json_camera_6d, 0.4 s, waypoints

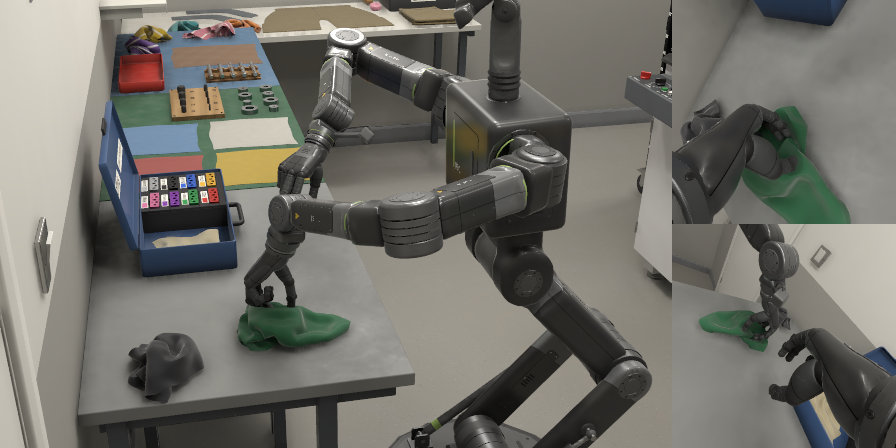R -74 -32 1887, -13 97 23, -54 13 -83, 47, tips 15 16 125, 24 78 125, 6 78 126, -10 40 66, -22 39 60. L -114 164 1774, 31 88 35, 92 -19 -34, 32, tips 15 -23 124, 23 -69 125, 7 -71 125, -10 -40 66, -21 -39 60. Base. Camera 1808, -1 -90 -44
{"right": {"position": [-0.074, -0.032, 1.887], "rotation": [0.833, 0.229, -0.504, -0.539, 0.128, -0.833], "gripper": 0.047, "thumb": [0.015, 0.016, 0.125], "index": [0.024, 0.078, 0.125], "middle": [0.006, 0.078, 0.126], "ring": [-0.010, 0.040, 0.066], "little": [-0.022, 0.039, 0.060]}, "left": {"position": [-0.114, 0.164, 1.774], "rotation": [0.232, -0.428, 0.874, 0.923, -0.187, -0.337], "gripper": 0.032, "thumb": [0.015, -0.023, 0.124], "index": [0.023, -0.069, 0.125], "middle": [0.007, -0.071, 0.125], "ring": [-0.010, -0.040, 0.066], "little": [-0.021, -0.039, 0.060]}, "base": [0.000, 0.000, 0.000]}

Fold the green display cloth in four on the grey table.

{"right": {"position": [-0.074, -0.032, 1.887], "rotation": [0.833, 0.229, -0.504, -0.539, 0.127, -0.833], "gripper": 0.047, "thumb": [0.015, 0.016, 0.125], "index": [0.024, 0.078, 0.125], "middle": [0.006, 0.078, 0.126], "ring": [-0.010, 0.040, 0.066], "little": [-0.021, 0.040, 0.059]}, "left": {"position": [-0.109, 0.165, 1.774], "rotation": [0.232, -0.428, 0.874, 0.923, -0.187, -0.337], "gripper": 0.020, "thumb": [0.015, -0.029, 0.124], "index": [0.023, -0.063, 0.125], "middle": [0.007, -0.064, 0.125], "ring": [-0.010, -0.040, 0.066], "little": [-0.021, -0.039, 0.060]}, "base": [0.000, 0.000, 0.000]}
